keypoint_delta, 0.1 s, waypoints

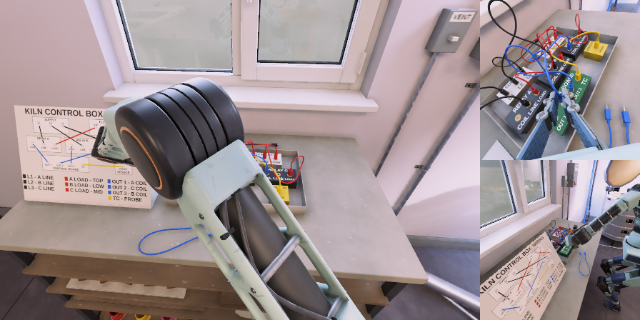R -112 491 526, 57 70 42, 61 -2 -79, 11. Base. Camera 589, 0 63 77, 100 0 0

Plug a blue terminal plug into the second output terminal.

R501507500506500491492500508 B500499500
